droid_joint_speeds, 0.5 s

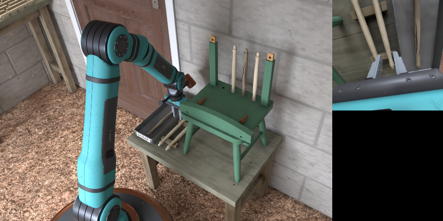R joints 10 22 122 0 37 12, 680 -108 88, 0 0 -100, 37 93 0, 29. Camera -439 -550 1242, 67 30 -68, 32 -94 -11

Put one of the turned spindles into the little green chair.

[0.01, 0.14, 0.04, 0.02, -0.19, -0.04, 0.74]
